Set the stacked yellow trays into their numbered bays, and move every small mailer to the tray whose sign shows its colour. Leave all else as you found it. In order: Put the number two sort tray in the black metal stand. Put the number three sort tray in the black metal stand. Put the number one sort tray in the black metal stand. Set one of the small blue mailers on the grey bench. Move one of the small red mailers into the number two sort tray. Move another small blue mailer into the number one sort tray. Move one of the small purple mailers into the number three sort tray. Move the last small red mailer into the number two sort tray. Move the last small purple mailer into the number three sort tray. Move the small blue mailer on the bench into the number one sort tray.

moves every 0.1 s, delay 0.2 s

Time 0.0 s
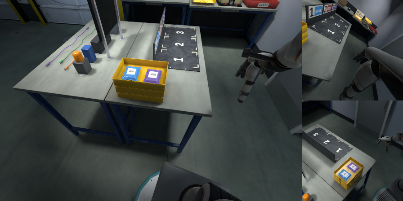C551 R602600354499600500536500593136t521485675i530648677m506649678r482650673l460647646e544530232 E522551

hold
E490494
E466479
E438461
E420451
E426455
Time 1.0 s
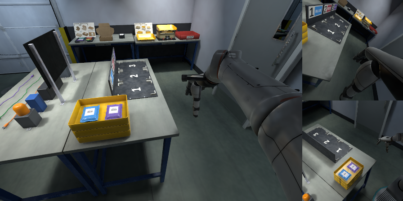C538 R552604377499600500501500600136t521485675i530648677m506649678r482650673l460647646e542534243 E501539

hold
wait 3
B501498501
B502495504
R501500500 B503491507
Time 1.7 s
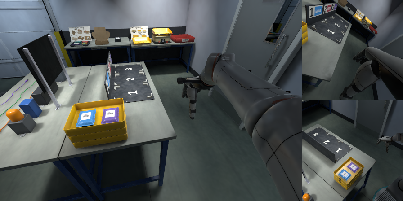C537 R550604378499600500499500600136t521485675i530648677m506649678r482650673l460647646e541534243 E500538

B503488509
B505485511
B506482514
B507478517
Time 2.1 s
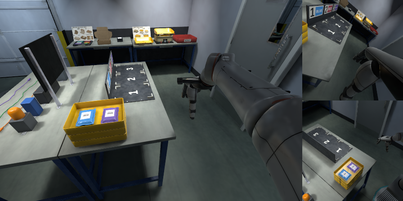C537 R550605378499600500499500600136t521485675i530648677m506649678r482650673l460647646e541534243 E500538

B508475519
B509472521
B510469523
B512465526
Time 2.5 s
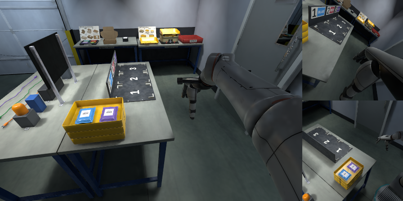C537 R550604378499600500499500600136t521484675i530648677m506649678r482650673l460647646e540534243 E500538

B513462529
B514459531
B515457533
B516454535
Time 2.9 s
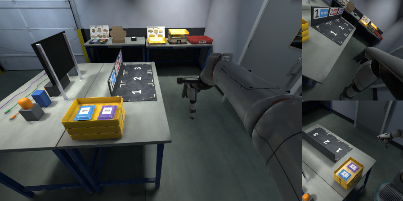C537 R550604378499600500499500600136t521484675i530648677m506649678r482650673l460647646e539534242 E500538

B517452537
B518449539
B518447540
B519445541
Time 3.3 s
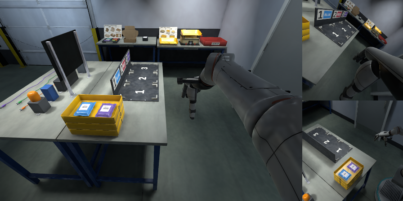C537 R550604378499600500499500600136t521484675i530648677m506649678r482650673l460647646e539534242 E500538

B520443543
B521442545
B522439548
B522437548
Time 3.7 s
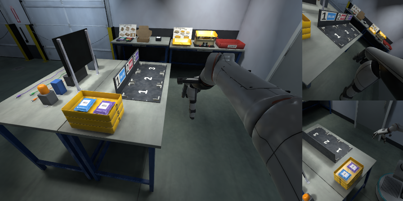C537 R550604378499600500499500600136t521484675i530648677m506649678r482650673l460647646e538534242 E500538

B523435549
B524434550
B524434550
B525432552
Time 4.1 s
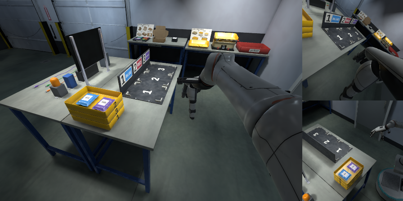C537 R550604378499600500499500600136t521484675i530648677m506649678r482650673l460647646e538534242 E500538

B525431553
B526429555
B525430554
B526428555
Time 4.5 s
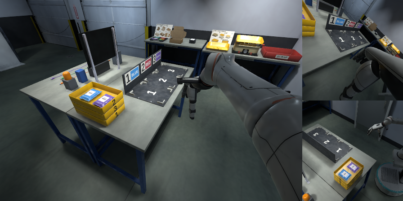C537 R550605378499600500499500600136t521484675i530648677m506649678r482650673l460647646e541534243 E500538

B526429554
B527429555
B527428555
B526428555
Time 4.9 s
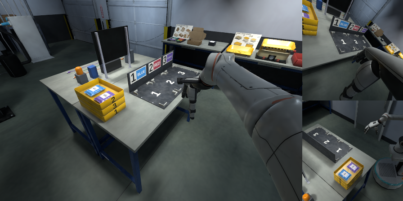C537 R550604378499600500499500600136t521484675i530648677m506649678r482650673l460647646e537534242 E500538

B526428555
B526429555
B526429555
B525430554
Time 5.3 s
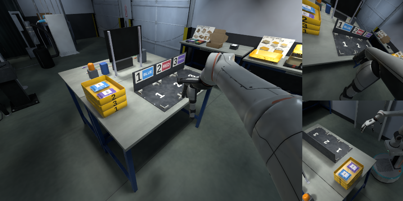C537 R550604378499600500499500600136t521484675i530648677m506649678r482650673l460647646e537534242 E500538

B525431553
B525432552
B524434550
B524434550
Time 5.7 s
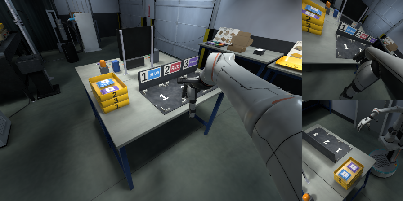C537 R550604378499600500499500600136t521484675i530648677m506649678r482650673l460647646e537534242 E500538

B523436548
B522438548
B521441546
B521442545
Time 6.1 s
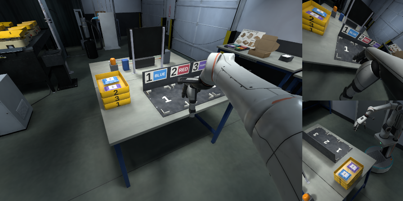C537 R550605378499600500499500600136t521484675i530648677m506649678r482650673l460647646e538534242 E500538

B520443543
B519445542
B518447540
B517451537
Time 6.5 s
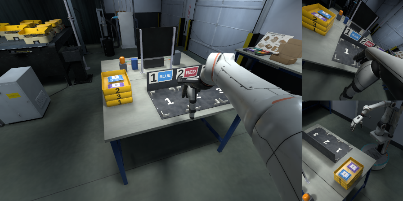C537 R550604378499600500499500600136t521484675i530648677m506649678r482650673l460647646e538534242 E500538

B517453536
B516455534
B514458532
B513460531
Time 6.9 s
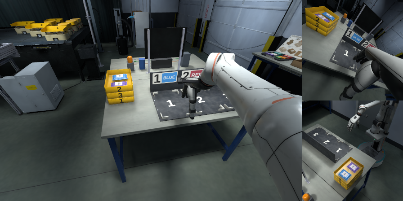C537 R550605378499600500499500600136t521484675i530648677m506649678r482650673l460647646e539534242 E500538

B512464527
B511467525
B510470523
B509472521
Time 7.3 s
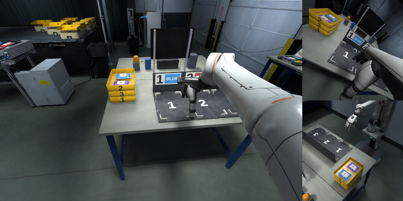C537 R550605378499600499499501600136t521484675i530648677m506649678r482650673l460647646e539534242 E500538

B508476518
B507479516
B506483513
B505486511
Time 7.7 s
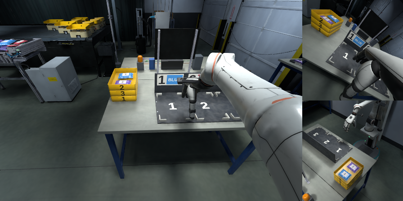C537 R550605378499600499499501600136t521484675i530648677m506649678r482650673l460647646e541534243 E500538

B503489508
B502492506
B501496503
hold
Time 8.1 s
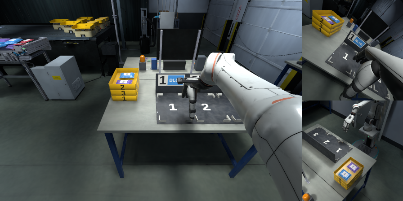C537 R550605378499600499499501600136t521484675i530648677m506649678r482650673l460647646e541534243 E500538

hold
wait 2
R500501500
R500506500e500507500
R500514499e500515500
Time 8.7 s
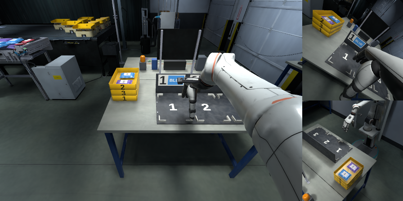C537 R550605378499600500499500600136t521484675i530648677m506649678r482650673l460647646e541534243 E500538

R501521499e500520500
R501525500e500521500
R500525500e500521500
R500522499e500521500
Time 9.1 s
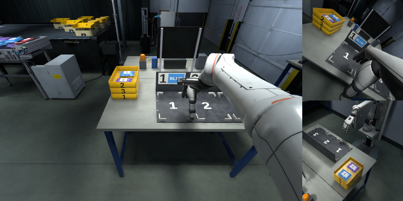C537 R550605378499600500499500600136t521484675i530648677m506649678r482650673l460647646e541534243 E500538

R500519499e500521499
R500519500e500521500
R500520500e500521500
R501520500e500520500
